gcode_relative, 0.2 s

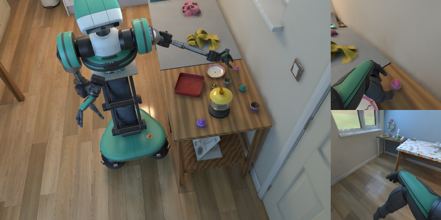R 384 -160 242, 54 10 -84, 18 -98 0, 96, tips 15 -12 123, 21 106 124, 4 106 125, -13 107 122, -28 104 102. L -8 800 47, 30 56 -78, 89 -46 0, 29, tips 15 -16 125, 15 -78 126, 6 -44 74, -10 -40 66, -21 -39 59. Base. Camera 1334 95 1448, -60 9 -79, 22 97 -6

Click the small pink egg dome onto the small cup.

T2 G91 G1 X6.0 Y11.6 Z-11.5 A0.0 B0.0 C0.3 S29.2
